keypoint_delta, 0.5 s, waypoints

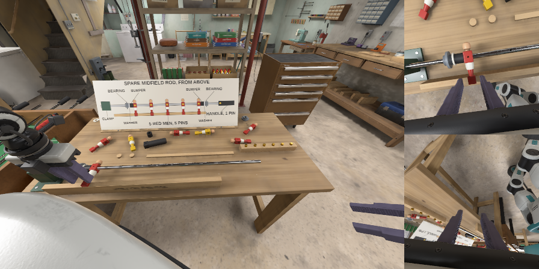R 408 394 117, -59 71 39, -55 0 -84, 46. L -416 421 242, -1 100 9, 100 0 4, 42. Base. Head 25 42. Camera 1352, 0 67 74, 100 0 0

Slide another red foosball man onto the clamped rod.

R500500500 L461475565500501481502500507 B500500500 E500500
